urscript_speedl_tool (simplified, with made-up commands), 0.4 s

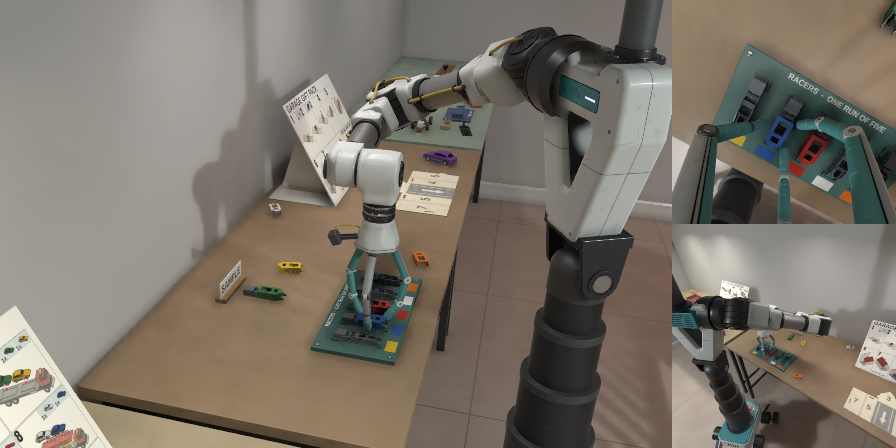R 92 721 1174, -1 100 -6, 27 6 96, 46, tips 0 -31 199, 24 14 199, -24 15 199. Base. Camera 746, 1 41 91, 100 -3 0

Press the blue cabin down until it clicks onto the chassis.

speedl(in_tool([-0.002, -0.002, -0.022, 0.00, 0.00, 0.00]), a=5)
rq_move(193)
set_thumb([0.000, 0.002, -0.001])
set_index([0.000, 0.000, 0.000])
set_middle([0.000, 0.000, 0.000])
set_base([0.000, 0.000, 0.000])
